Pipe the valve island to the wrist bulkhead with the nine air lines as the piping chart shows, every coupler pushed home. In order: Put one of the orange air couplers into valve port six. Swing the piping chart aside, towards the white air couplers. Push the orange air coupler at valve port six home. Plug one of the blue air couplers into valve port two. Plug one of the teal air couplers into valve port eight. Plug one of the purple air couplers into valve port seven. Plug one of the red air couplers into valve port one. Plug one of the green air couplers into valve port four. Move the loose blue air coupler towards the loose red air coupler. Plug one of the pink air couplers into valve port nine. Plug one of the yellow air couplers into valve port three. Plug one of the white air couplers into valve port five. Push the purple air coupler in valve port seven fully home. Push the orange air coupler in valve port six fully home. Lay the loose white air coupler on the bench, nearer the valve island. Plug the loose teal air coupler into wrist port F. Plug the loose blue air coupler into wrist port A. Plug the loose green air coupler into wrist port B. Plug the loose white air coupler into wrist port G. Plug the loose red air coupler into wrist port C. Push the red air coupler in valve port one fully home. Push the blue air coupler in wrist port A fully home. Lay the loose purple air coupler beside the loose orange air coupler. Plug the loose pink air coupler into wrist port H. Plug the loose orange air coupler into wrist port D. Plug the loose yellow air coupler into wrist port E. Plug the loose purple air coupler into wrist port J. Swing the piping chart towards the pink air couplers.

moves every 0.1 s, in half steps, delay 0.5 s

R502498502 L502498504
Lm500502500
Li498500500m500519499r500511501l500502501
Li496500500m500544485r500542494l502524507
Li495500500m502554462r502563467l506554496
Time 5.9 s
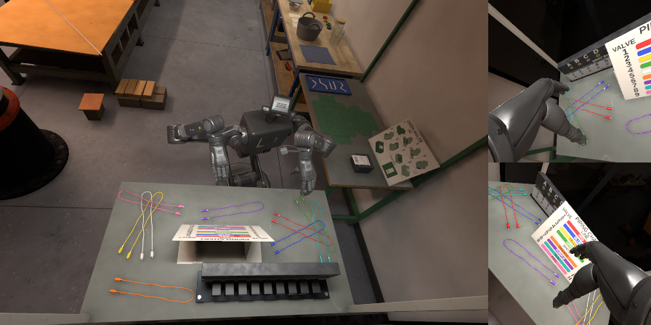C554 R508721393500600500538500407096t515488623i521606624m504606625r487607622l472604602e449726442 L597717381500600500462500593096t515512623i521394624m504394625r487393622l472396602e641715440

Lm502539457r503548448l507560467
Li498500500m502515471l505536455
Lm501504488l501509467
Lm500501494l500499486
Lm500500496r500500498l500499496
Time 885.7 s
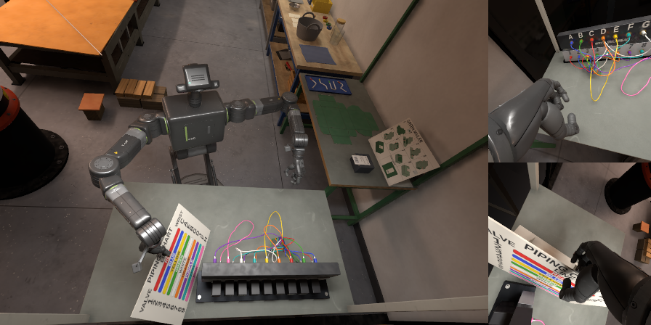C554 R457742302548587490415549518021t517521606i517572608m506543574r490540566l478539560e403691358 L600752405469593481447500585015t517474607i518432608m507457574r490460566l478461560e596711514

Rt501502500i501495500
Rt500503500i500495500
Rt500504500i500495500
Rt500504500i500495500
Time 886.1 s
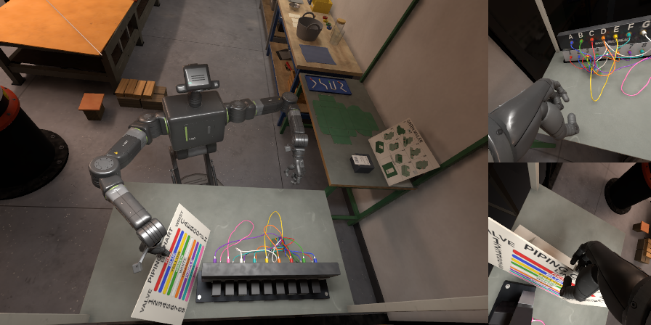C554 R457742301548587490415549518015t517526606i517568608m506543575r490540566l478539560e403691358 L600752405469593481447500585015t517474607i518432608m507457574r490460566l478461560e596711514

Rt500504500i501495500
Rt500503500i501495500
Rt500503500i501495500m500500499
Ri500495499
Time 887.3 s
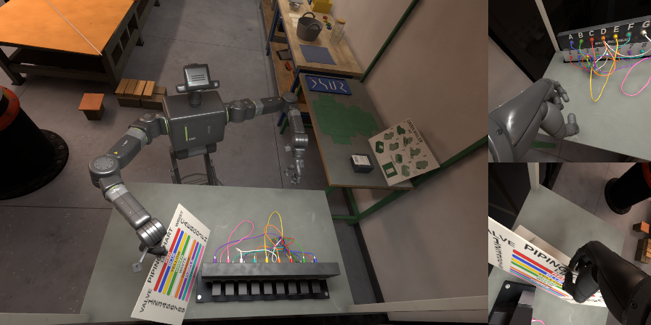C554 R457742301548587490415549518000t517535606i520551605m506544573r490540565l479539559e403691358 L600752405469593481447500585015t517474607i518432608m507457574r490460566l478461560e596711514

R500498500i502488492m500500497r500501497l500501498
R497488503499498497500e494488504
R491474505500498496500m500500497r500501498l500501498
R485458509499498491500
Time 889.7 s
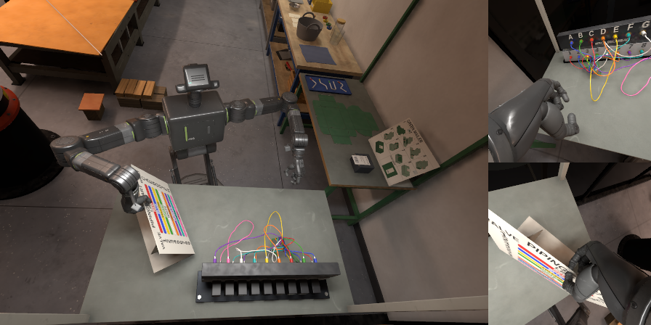C554 R435730346546583531432556453000t518536607i520550606m506545563r490542556l478541551e362693379 L600751405469593481447500585015t517474607i518432608m507457574r490460566l478461560e596711514

R561498536501458498500e536476472
R577498528503462499500e556470459
R589498520503464499500
R594498514501468498500
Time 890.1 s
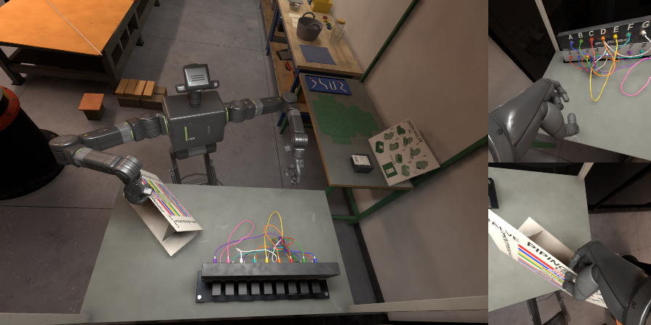C554 R435730358535583544448556436000t518536607i520550606m506545563r490542556l478541551e360695381 L600751406469593481447500585015t517474607i518432608m507457574r490460566l478461560e596711514

R596498510501470498500
R596498508501470498500
R595498507501470498500
R594498509501470498500e596480469
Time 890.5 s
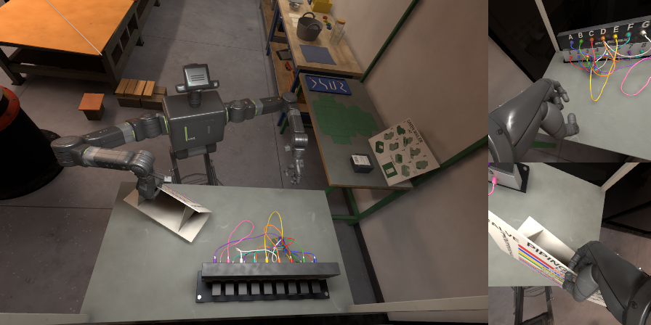C554 R445730366521583552468556424000t518536607i520550606m506545563r490542556l478541551e367690376 L600751406469593481447500585015t517474607i518432608m507457574r490460566l478461560e596711514

R590502508501472498500e593482476
R590504503501472498500
R585508499501472498500
R581512493501472498500
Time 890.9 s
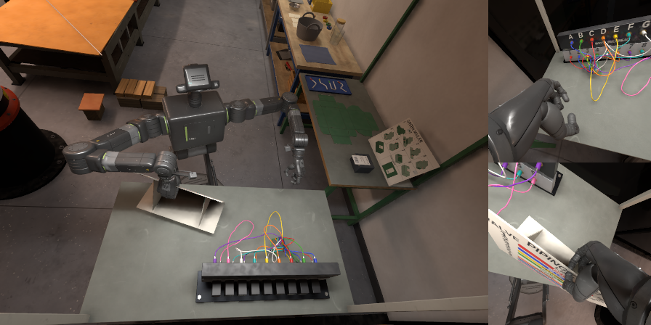C554 R464730369509582556485557419000t518536607i520550606m506545563r490542556l478541551e384685367 L600752405469593481447500584015t517474607i518432608m507457574r490460566l478461560e596711514

R573518485500472500500
R566524478500474500500
R559528473501476498500
R545524476501480498500
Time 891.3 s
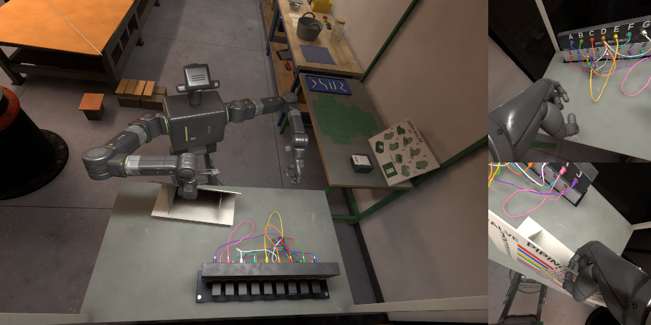C554 R482730370498582557502557418000t518536607i520550606m506545563r490542556l478541551e403681361 L600752405469593481447500584015t517474607i518432608m507457574r490460566l478461560e596711514

R532518481499486497500
R517508490498492499500
R503502497
hold
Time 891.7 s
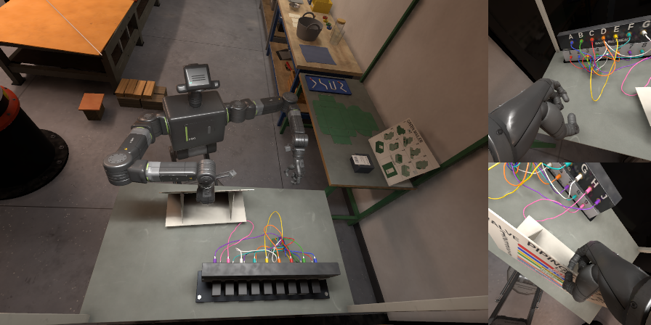C554 R497734368487582555518557420000t518536607i520550606m506545563r490542556l478541551e419684359 L600752405469593481447500584015t517474607i518432608m507457574r490460566l478461560e596711514

hold
hold
hold
hold
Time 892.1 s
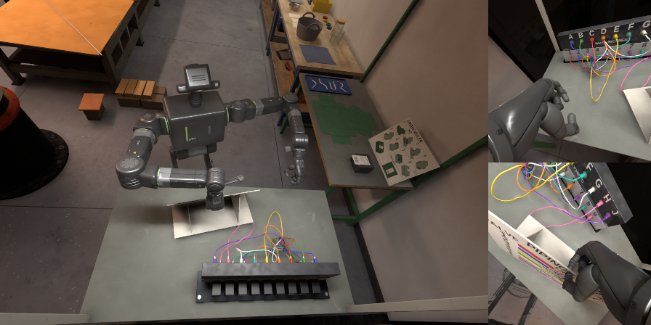C554 R505738364481582554526557422000t518536607i520550606m506545563r490542556l478541551e427687358 L600752405469593481447500585015t517474607i518432608m507457574r490460566l478461560e596711514

R501496492502500501500
R505498483
R507498473504498500500
R509500467
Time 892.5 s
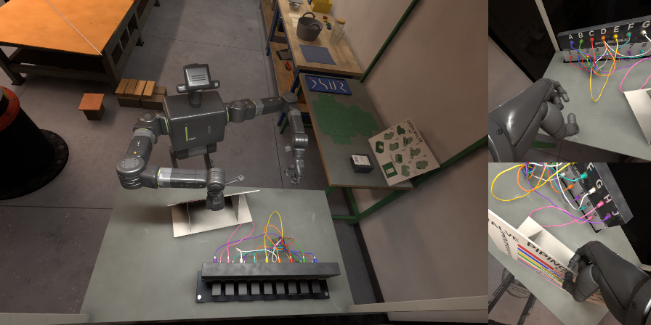C554 R505739364481582553527557422000t518536607i520550606m506545563r490542556l478541551e427687358 L600752405469593481447500585015t517474607i518432608m507457574r490460566l478461560e596711514

R510498465504498500500e521502502
R512500466e524500504
R512498466502498501500
R510498465502498501500
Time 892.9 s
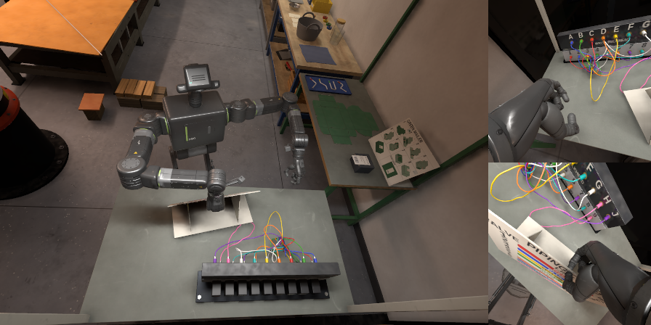C554 R505738362481582554526557422000t518536607i520550606m506545563r490542556l478541551e428687358 L600752405469593481447500585015t517474607i518432608m507457574r490460566l478461560e596711514

R510498465502498501500
R509500467503498499500
R509498469
R507498468
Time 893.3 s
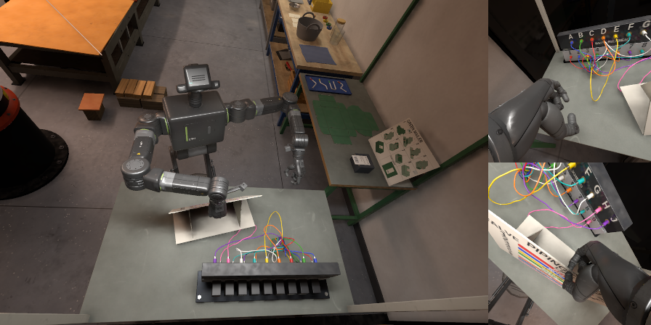C554 R508739355480581556527559424000t518536607i520550606m506545563r490542556l478541551e431688358 L600752405469593481447500584015t517474607i518432608m507457574r490460566l478461560e596711514

R507498468502500501500
R509498469
R509498469
R508496471
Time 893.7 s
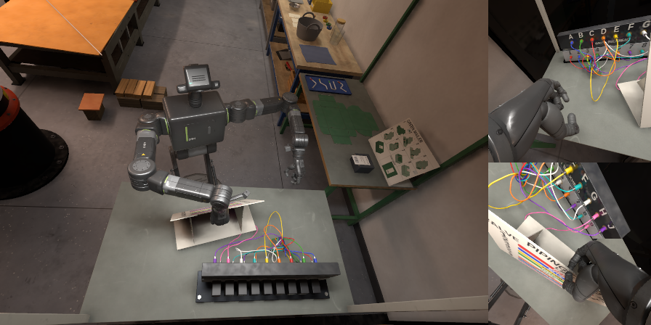C554 R510739349479580556528560425000t518536607i520550606m506545563r490542556l478541551e436690359 L600752405469593481447500584015t517474607i518432608m507457574r490460566l478461560e596711514

R506496470
R506496470
R506498470
R508498471
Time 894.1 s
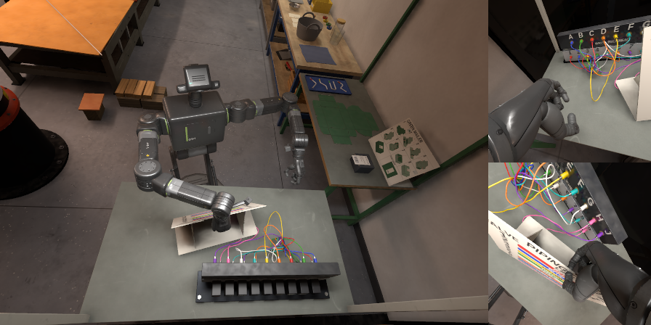C554 R512739342479579557528561426000t518536607i520550606m506545563r490542556l478541551e441692360 L600752405469593481447500585015t517474607i518432608m507457574r490460566l478461560e596711514

R508498471
R508498471
R506498476
R503496482
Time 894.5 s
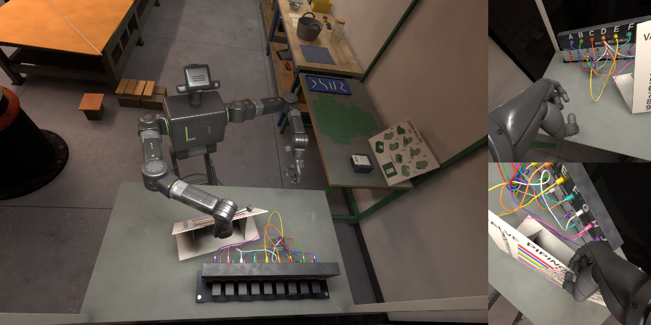C554 R515739336479579557528561426000t518536607i520550606m506545563r490542556l478541551e447693361 L600752405469593481447500585015t517474607i518432608m507457574r490460566l478461560e596711514

hold
hold
hold
hold
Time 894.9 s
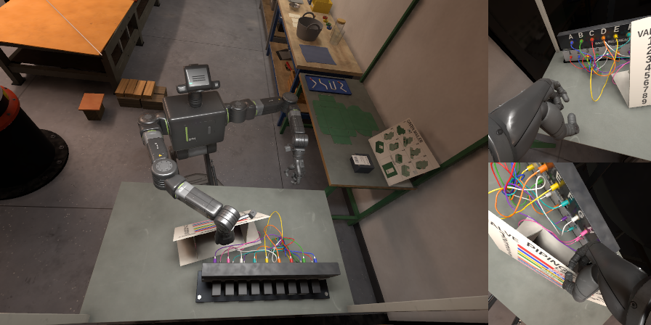C554 R517740330479579557529561426000t518536607i520550606m506545563r490542556l478541551e455695364 L600752405469593481447500584015t517474607i518432608m507457574r490460566l478461560e596711514

hold
hold
R496496505
hold
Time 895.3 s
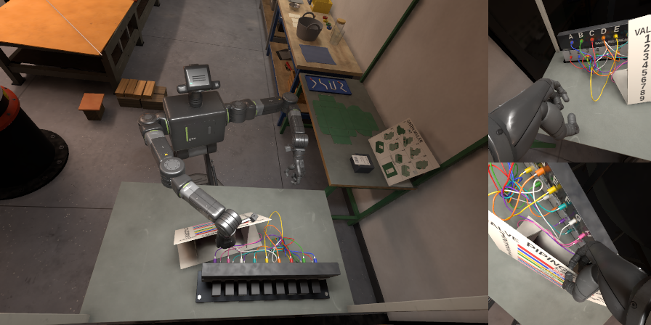C554 R518740327479579557529561426000t518536607i520550606m506545563r490542556l478541551e460695367 L600752405469593481447500585015t517474607i518432608m507457574r490460566l478461560e596711514

hold
R495496502502500501500
hold
hold
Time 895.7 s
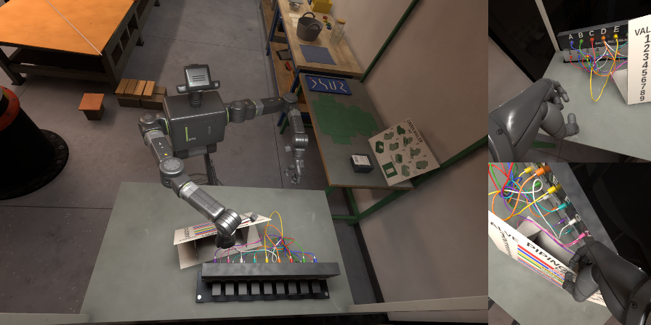C554 R518740327479579557529561426000t518536607i520550606m506545563r490542556l478541551e460695367 L600752405469593481447500585015t517474607i518432608m507457574r490460566l478461560e596711514

R497498503
R497500503
R496502500
R496504500
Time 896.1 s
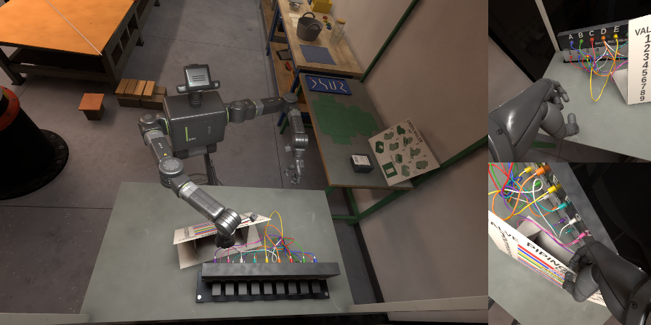C554 R517739327478579557528561426000t518536607i520550606m506545563r490542556l478541551e459695367 L600752405469593481447500585015t517474607i518432608m507457574r490460566l478461560e596711514

R497504503502500501500
R497504503
R497502503
hold
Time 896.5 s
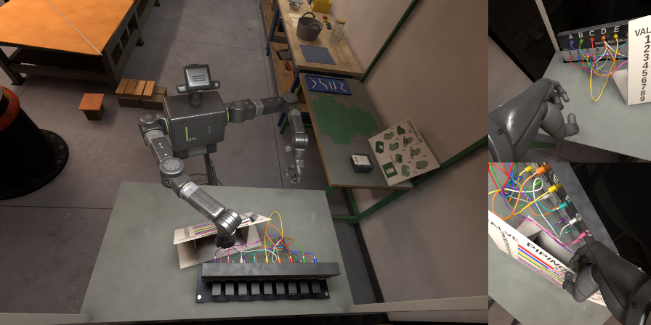C554 R517740328478579557528561426000t518536607i520550606m506545563r490542556l478541551e460695367 L600752405469593481447500585015t517474607i518432608m507457574r490460566l478461560e596711514

hold
hold
hold
hold
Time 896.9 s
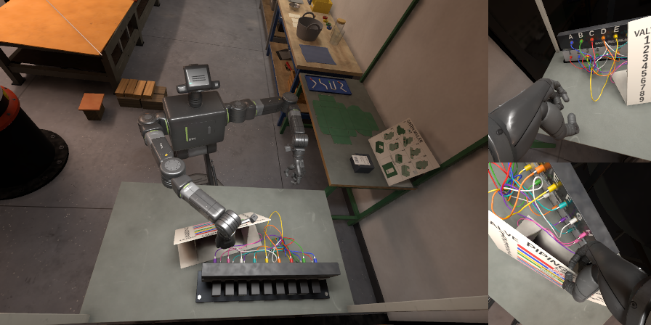C554 R517741327478579558528562427000t518536607i520550606m506545563r490542556l478541551e460696367 L600752405469593481447500585015t517474607i518432608m507457574r490460566l478461560e596711514

hold
hold
R497500503t501509495i501493496
Rt500501500i500499500
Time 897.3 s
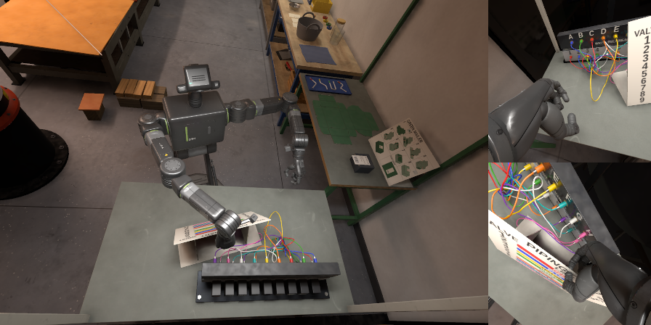C554 R517741327478579558528562427000t518536607i520550606m506545563r490542556l478541551e460696367 L600752405469593481447500585015t517474607i518432608m507457574r490460566l478461560e596711514

Rt500499500i500501500
Rt500499499i500502500
R497500501t500498499i499503500
Rt500497500i499503500
Rt500492501i498510501m500499504r500499502l501499502
Rt499489500i498515501m500497505r500498506l501498505
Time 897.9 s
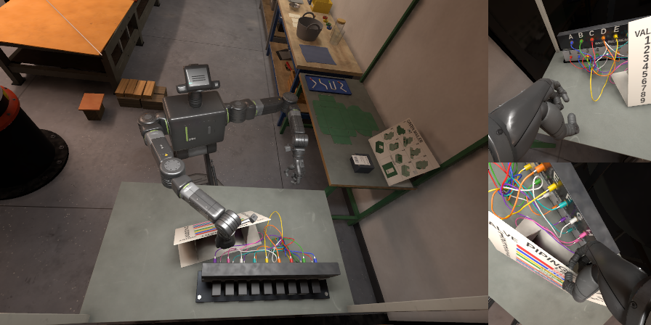C554 R517741327478579558528562427000t518535607i520550606m506545563r490542556l478541551e460696367 L600752405469593481447500585015t517474607i518432608m507457574r490460566l478461560e596711514

Rt499490500i498515501m500499503l500499504
Ri499511500m500500506l500499502
Rt500499499m500501506r500500502l500500502
Ri500502500m500500505r500500502
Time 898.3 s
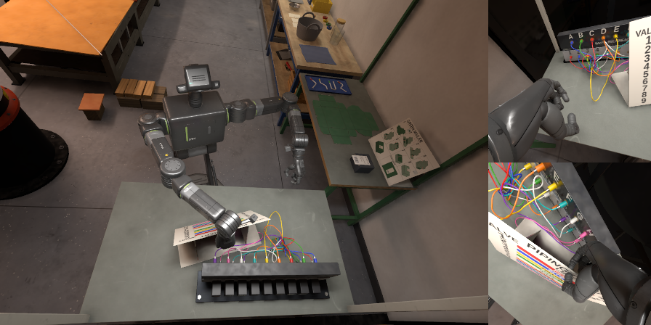C554 R517742328478578558528562427002t517532607i519553606m506545563r490542556l478541551e460697367 L600752405469593481447500585015t517474607i518432608m507457574r490460566l478461560e596711514

hold
Rm500500501r500500502l501500502
Rr500500502
Rl500500502
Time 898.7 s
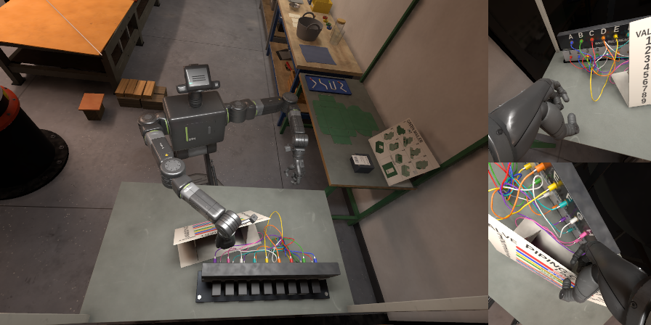C554 R517742328478578558528562427021t516520607i517570607m506543569r490540562l478540555e460697367 L600752405469593481447500585015t517474607i518432608m507457574r490460566l478461560e596711514

Rl500500501
hold
R497494501496500498500
R498486499491500496500
R497474497483500493500e458472482
R494464493478500491500e449460483
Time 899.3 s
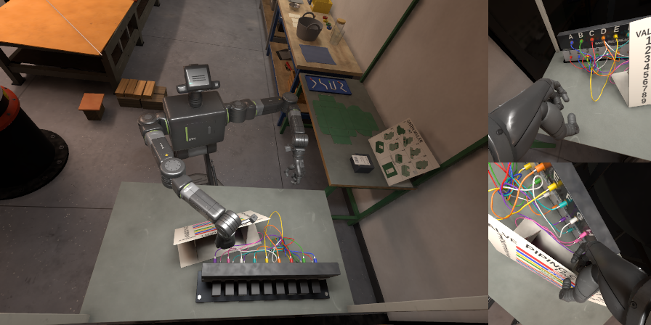C554 R517742327478578558528562427022t517521606i517572607m506544574r490540566l478539559e460697367 L600752405469593481447500585015t517474607i518432608m507457574r490460566l478461560e596711514

R489452491473500491500e443456487
R480446490472500490500
R471438488472502490500
R455434488472504490500
R436442497476508490500
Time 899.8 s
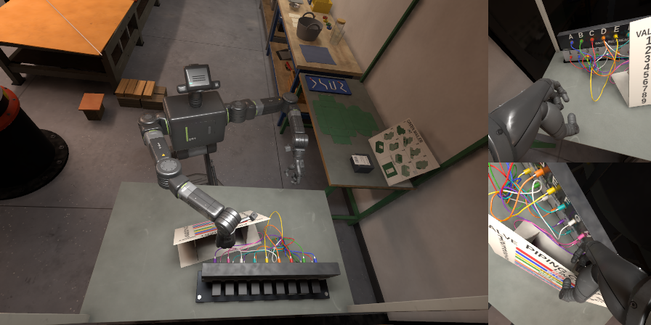C554 R518740327480582553529557423022t517521606i517572607m506544574r490540566l478539559e456694365 L600752405469593481447500585015t517474607i518432608m507457574r490460566l478461560e596711514

R411460515485516489500
R392478530494522489500e367478496
R382486537499524487500e363484505
R380490538501524487500
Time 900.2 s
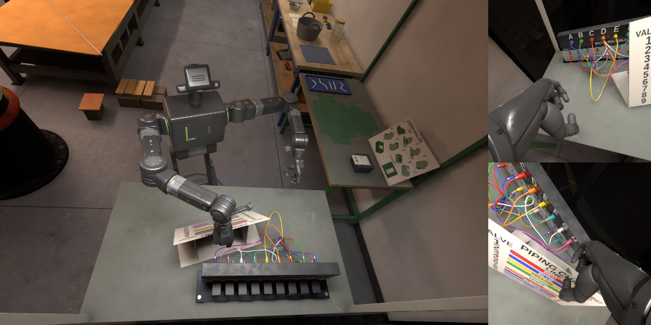C554 R515730324485592537532540414022t517521606i517572607m506544574r490540566l478539559e443686362 L600752405469593481447500585015t517474607i518432608m507457574r490460566l478461560e596711514

R383490540501524487500 L497498501
R383492540500524489500
R383490540500524489500
R383490540500524489500
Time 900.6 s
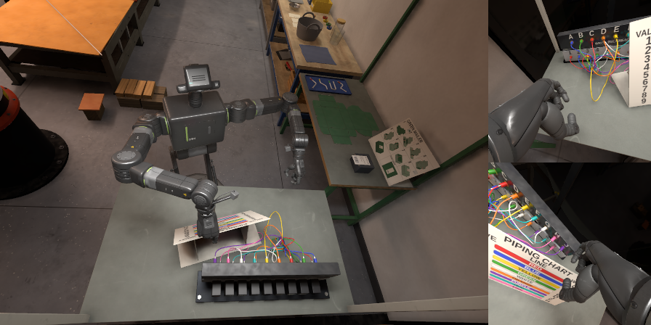C554 R500722325495596526526527407022t517521606i517572607m506544574r490540566l478539559e421679360 L600752405469593481447500585015t517474607i518432608m507457574r490460566l478461560e596711514

R382490539500524489500
R382492539500524489500e392530561
R380492537499524491500
R382492537499524491500
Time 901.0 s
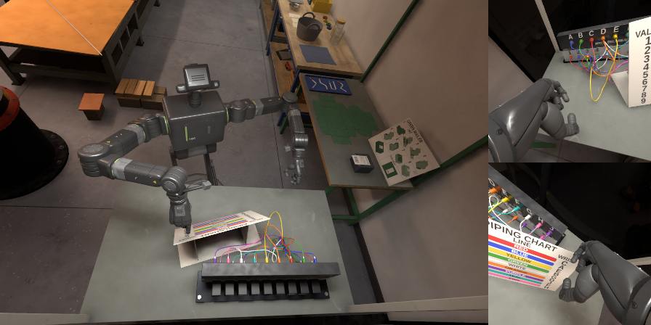C554 R478720333508596525513524404022t517521606i517572607m506544574r490540566l478539559e394680364 L600752405469593481447500585015t517474607i518432608m507457574r490460566l478461560e596711514

R382492537498524490500
R394492536498520490500
R414494529499516493500
R443496517500510496500
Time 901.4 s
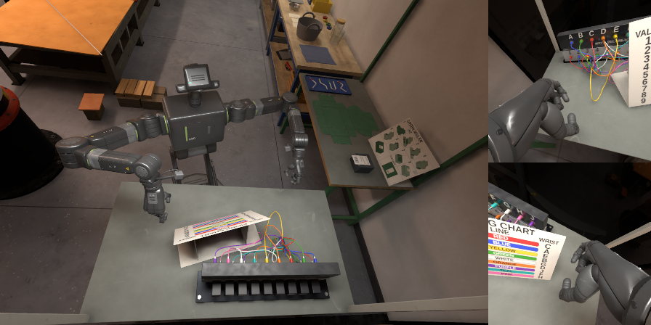C554 R456719340520596521498522403022t517521606i517572607m506544574r490540566l478539559e371685374 L600752405469593481447500585015t517474607i518432608m507457574r490460566l478461560e596711514

R474498506
R492498499502502501500
hold
hold
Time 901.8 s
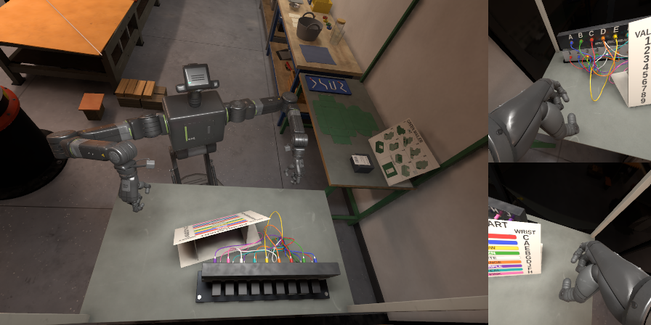C554 R434717348530594515485520403022t517521606i517572607m506544574r490540566l478539559e353696389 L600751406469593481447500585015t517474607i518432608m507457574r490460566l478461560e596711514

R501500498
hold
R501500498
R502502494
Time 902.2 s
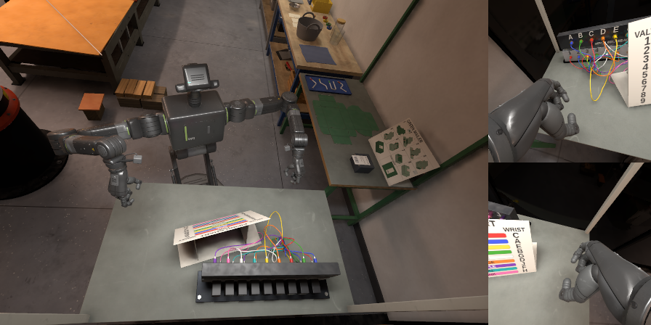C554 R426717350533593513480520404022t517521606i517572607m506544574r490540566l478539559e349701395 L599751406469593481447500584015t517474607i518432608m507457574r490460566l478461560e596711514

hold
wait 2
R501498498
hold
hold
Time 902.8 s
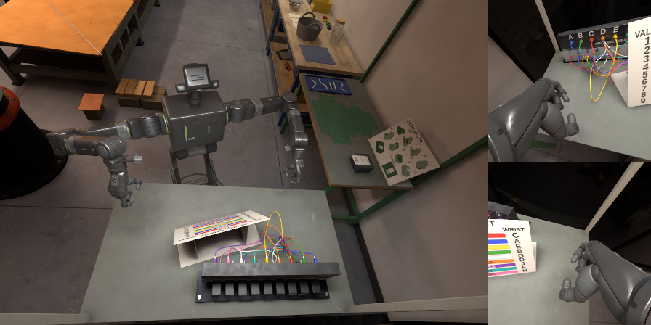C554 R427717350533594514480521404022t517521606i517572607m506544574r490540566l478539559e349700394 L599751406469593481447500585015t517474607i518432608m507457574r490460566l478461560e596711514

hold
hold
hold
hold
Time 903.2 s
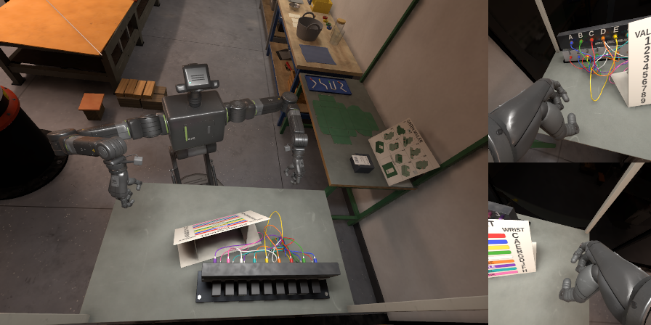C554 R427717349533594514480521404022t517521606i517572607m506544574r490540566l478539559e349700394 L600751406469593481447500585015t517474607i518432608m507457574r490460566l478461560e596711514

hold
hold
hold
hold
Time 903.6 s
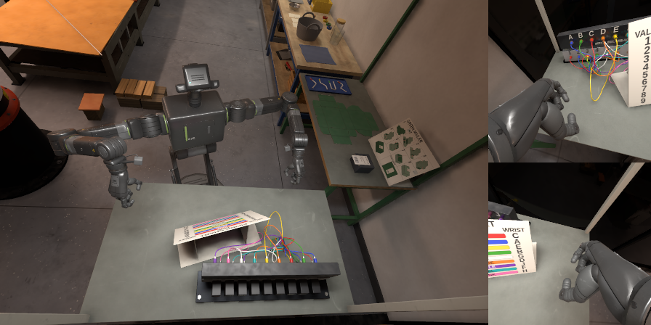C554 R427717349533594514480521404022t517521606i517572607m506544574r490540566l478539559e350700394 L600751406469593481447500585015t517474607i518432608m507457574r490460566l478461560e596711514

done
